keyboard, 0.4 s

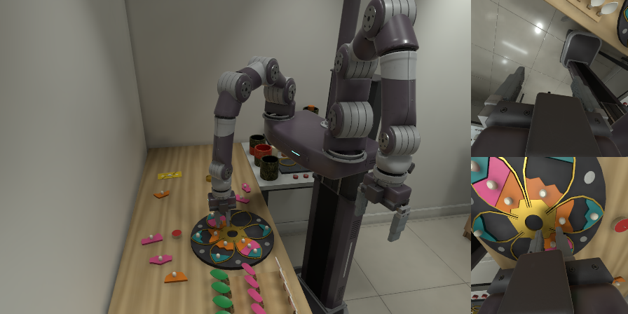R -47 708 869, 1 100 0, -98 1 -18, 26. L 351 477 586, 0 100 0, -42 0 91, 94. Base. Camera 1574, 0 45 89, 100 0 0

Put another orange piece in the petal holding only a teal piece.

R> a81 w73 q2
